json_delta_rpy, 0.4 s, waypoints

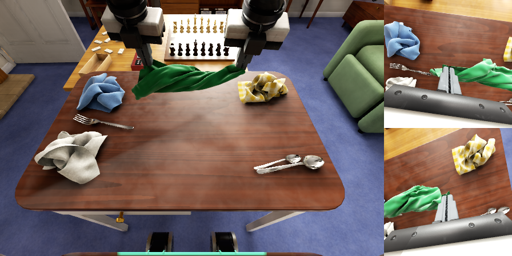R 491 -122 999, 25 0 -97, -9 -100 -2, 2. L 514 115 998, 24 -1 -97, -12 -99 -2, 2. Base. Head 0 54. Camera 113 0 1259, 58 0 -81, 0 -100 0

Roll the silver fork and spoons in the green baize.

{"right": {"position": {"x": 45.7, "y": 3.4, "z": 67.7}, "rotation": {"roll": -1.5, "pitch": -7.7, "yaw": 3.9}, "grip": 0.03}, "left": {"position": {"x": 28.1, "y": 5.0, "z": 67.8}, "rotation": {"roll": -1.9, "pitch": -7.9, "yaw": 5.2}, "grip": 0.04}, "base": {"forward": -0.1, "left": 0.0, "turn_left": 0.0}, "head": {"pan": 0.1, "tilt": 0.1}}
